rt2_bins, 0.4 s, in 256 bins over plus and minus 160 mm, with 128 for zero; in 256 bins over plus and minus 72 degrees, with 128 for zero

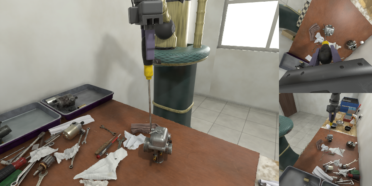R 554 238 351, -1 2 -100, 66 75 1, 33. Camera 925 499 437, -71 -57 -41, -61 79 -3

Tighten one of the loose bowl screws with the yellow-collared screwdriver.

0 128 131 128 128 126 214 200
